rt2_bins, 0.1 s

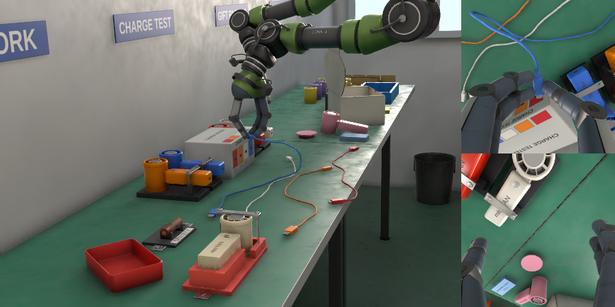R 605 -230 950, 0 0 -100, 71 -71 0, 126, tips 0 -75 146, 12 74 147, -12 74 147. L 482 197 932, 2 1 -100, 65 76 2, 8, tips 0 13 145, 12 -13 146, -12 -10 146. Base. Camera -26 1644 1263, 35 -90 -24, -94 -35 -5

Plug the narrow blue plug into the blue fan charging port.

0 128 128 128 128 128 128 0 128 128 128 128 128 128 128 128 128 127 137 120 128 128 142 255 128 128 128 128 127 128 128 128 128 128 128 128
